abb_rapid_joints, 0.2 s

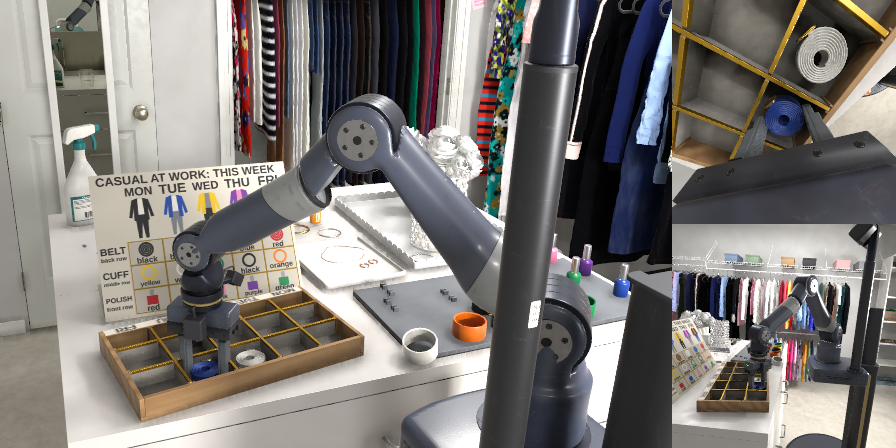R joints -49 53 70 0 57 86, 410 411 946, 0 0 -100, -59 -80 0, 53. Torso joints 580. Base. Camera -624 626 1592, 86 -37 -34, -39 -92 3
MoveAbsJ [-49.5,52.9,70.0,0.0,57.0,85.9], vmax, fine, tool0;
g_MoveTo 53.4;
Set_torso [579.8];
Set_base [0.0,0.0,0.0];

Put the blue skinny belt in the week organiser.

MoveAbsJ [-49.4,53.3,70.3,0.0,56.3,85.8], vmax, fine, tool0;
g_MoveTo 43.6;
Set_base [0.0,-0.1,0.0];
